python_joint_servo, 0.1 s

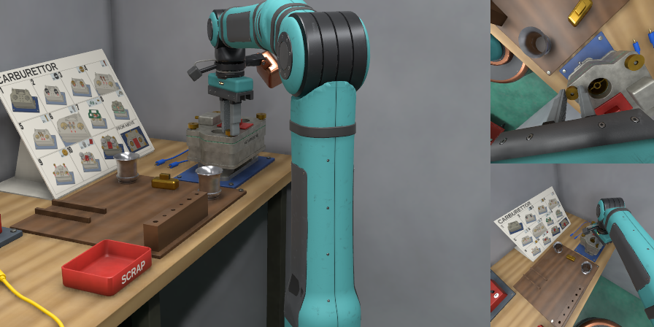R joints 18 -2 100 0 82 68, 608 -179 126, 0 0 -100, 100 6 0, 22. Camera -736 672 539, 80 -53 -30, -55 -83 0
arm.servo_j([0.316, -0.037, 1.738, -0.002, 1.437, 1.195])
arm.gripper.move(0.022)

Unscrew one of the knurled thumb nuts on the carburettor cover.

arm.servo_j([0.316, -0.037, 1.738, -0.001, 1.437, 0.602])
arm.gripper.move(0.000)
